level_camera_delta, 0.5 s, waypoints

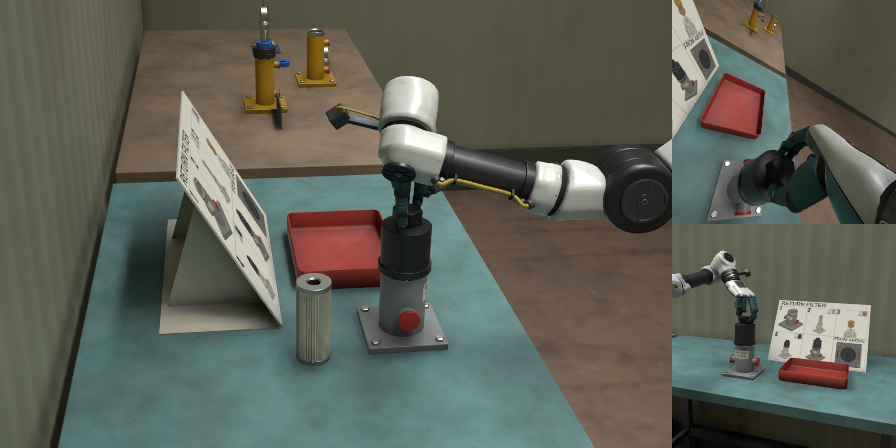R 116 575 1253, 0 100 1, 28 -1 96, 39, tips 15 20 125, 24 73 126, 7 74 126, -10 40 65, -21 39 59. Base. Camera 783, 1 43 90, 100 -2 0

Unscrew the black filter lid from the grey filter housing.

R500500500499469500483t503536488i498480495m499480494r500500495l501500495 B500500500
